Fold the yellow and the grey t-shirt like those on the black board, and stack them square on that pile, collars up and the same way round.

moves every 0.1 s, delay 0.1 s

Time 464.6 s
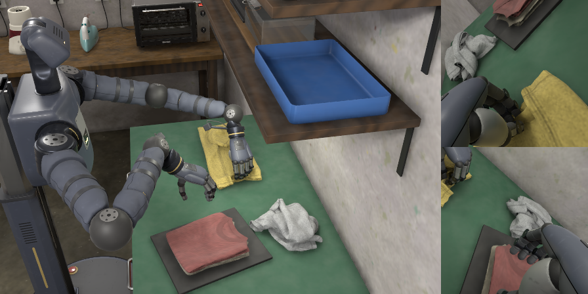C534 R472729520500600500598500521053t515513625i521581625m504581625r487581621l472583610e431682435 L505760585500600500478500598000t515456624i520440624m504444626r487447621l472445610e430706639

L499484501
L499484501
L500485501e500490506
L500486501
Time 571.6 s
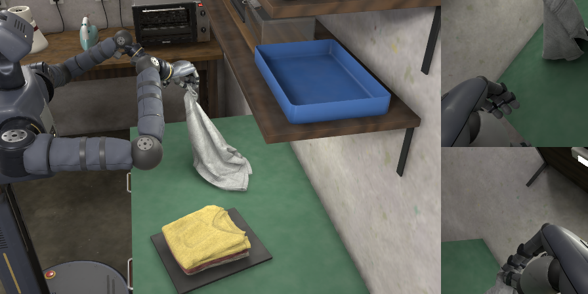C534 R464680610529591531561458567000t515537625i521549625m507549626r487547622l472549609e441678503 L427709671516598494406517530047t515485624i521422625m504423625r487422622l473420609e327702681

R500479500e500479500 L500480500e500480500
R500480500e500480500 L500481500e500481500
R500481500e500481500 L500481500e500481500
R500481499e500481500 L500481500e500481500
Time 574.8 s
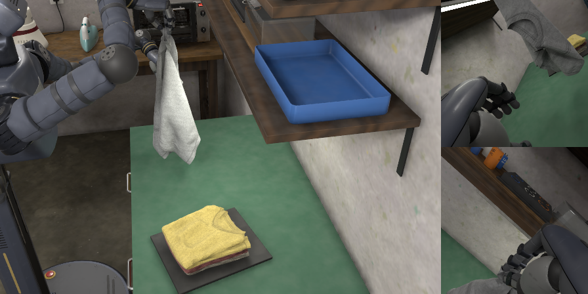C534 R451623593529595511590469532000t515537625i521549625m507549626r487547622l472549609e432614505 L435704664528588461449548572047t515485624i521422625m504423625r487422622l473420609e344698674

R500490497500503500500e492487499 L500501499499504499500
Re495493500 L501500499
hold
hold
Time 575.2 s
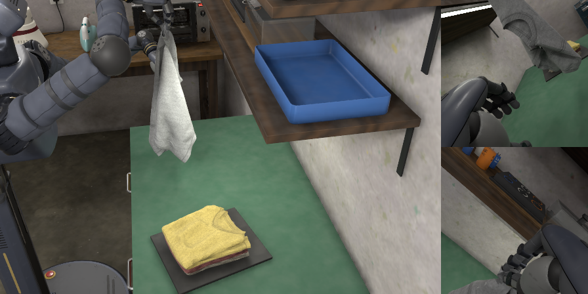C534 R451620592529595509591469529000t515537625i521549625m507549626r487547622l472549609e428608504 L435704663527587458454550573047t515485624i521422625m504423625r487422622l473420609e346699673

hold
hold
hold
hold
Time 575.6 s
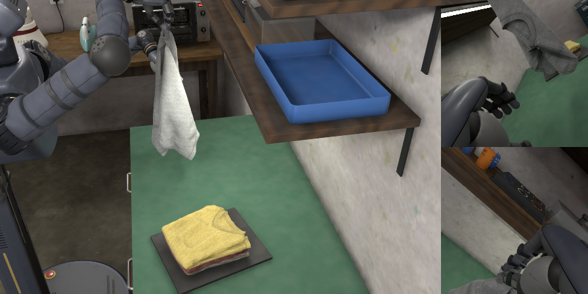C534 R451620592529595510591469529000t515537625i521549625m507549626r487547622l472549609e428608504 L435704663527587458454550573047t515485624i521422625m504423625r487422622l473420609e346699673

hold
hold
hold
hold
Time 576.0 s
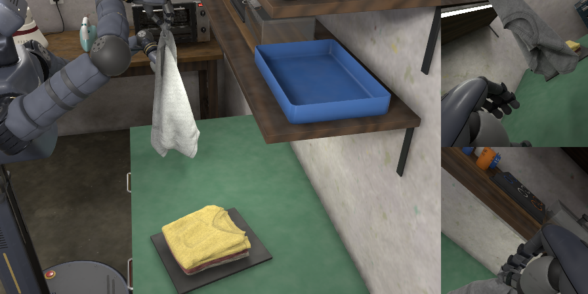C534 R451620592529595510591469529000t515537625i521549625m507549626r487547622l472549609e428608504 L435704663527587458454550573047t515485624i521422625m504423625r487422622l473420609e346699673

hold
hold
hold
hold
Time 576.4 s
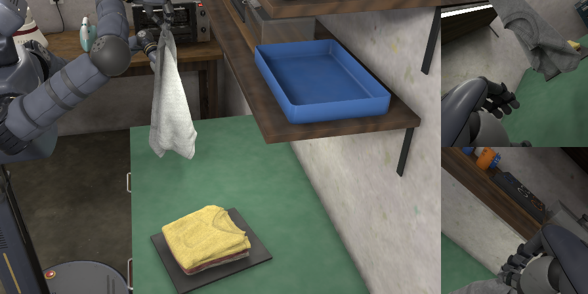C534 R451620592529595510591469529000t515537625i521549625m507549626r487547622l472549609e428608504 L435704663527587458454550573047t515485624i521422625m504423625r487422622l473420609e346699673

hold
hold
hold
hold
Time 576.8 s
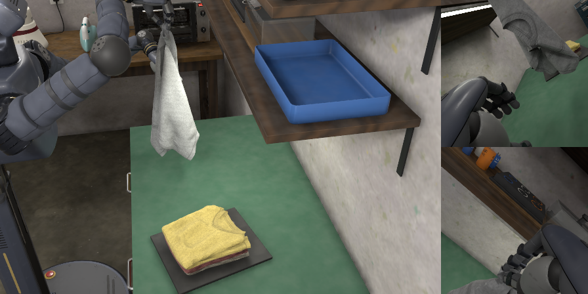C534 R451620592529595510591469529000t515537625i521549625m507549626r487547622l472549609e428608504 L435704663527587458454550573047t515485624i521422625m504423625r487422622l473420609e346699673

hold
hold
hold
hold
hold
